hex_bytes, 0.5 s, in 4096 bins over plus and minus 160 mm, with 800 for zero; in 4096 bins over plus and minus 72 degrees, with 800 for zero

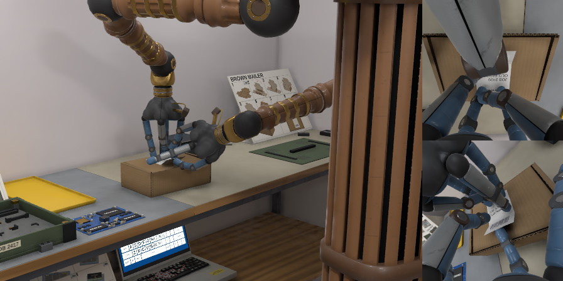R -103 496 1947, -75 43 50, 36 90 -24, 24, tips 0 -20 179, 140 0 163, -3 24 180, -146 0 157. L -146 505 1995, 0 100 -1, -5 -1 -100, 0, tips 0 -26 160, 32 -5 189, -1 -33 188, -30 -4 190. Base. Camera 1412, 0 23 97, 100 -1 0

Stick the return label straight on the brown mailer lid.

7C385971C800800800CD28008008008008008008157CF7E9800800800800800800800800800FFF8007ED8078008008007FC8038017DB809800800800800
